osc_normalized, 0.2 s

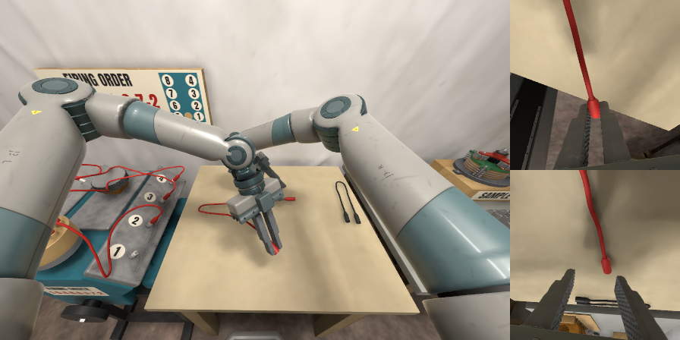R 608 -103 63, -18 -67 -72, 97 -25 0, 56. L 355 -47 133, -39 -32 -86, 63 -77 0, 14. Base. Head 0 40. Camera 141 1 571, 76 0 -65, 0 -100 0

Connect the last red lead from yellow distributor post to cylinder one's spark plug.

[0.003, -0.010, 0.000, 0.000, 0.000, 0.000, 0.12, 0.000, -0.004, -0.002, 0.000, 0.000, 0.000, 1.00, 0.000, 0.000, 0.000, 0.000, 0.000]
